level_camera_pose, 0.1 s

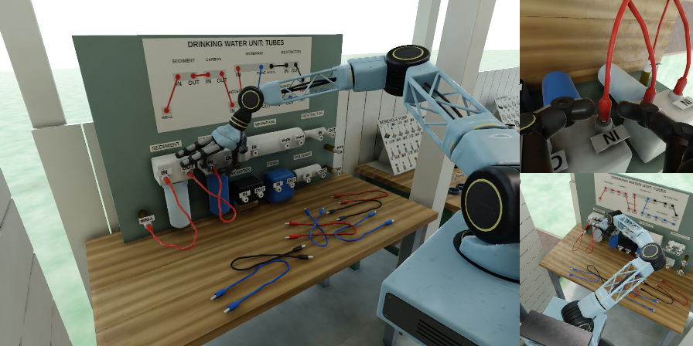R -170 389 929, -50 86 -7, -74 -47 -47, 25, tips 0 -26 158, 30 125 157, 0 23 160, -30 125 157. Base. Camera 636, -1 39 92, 100 3 0
R458597482450586493426453453025t500500500i500500500m500500500r500500500 B500500500

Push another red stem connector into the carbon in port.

R458598481450586493425453453026r500501500
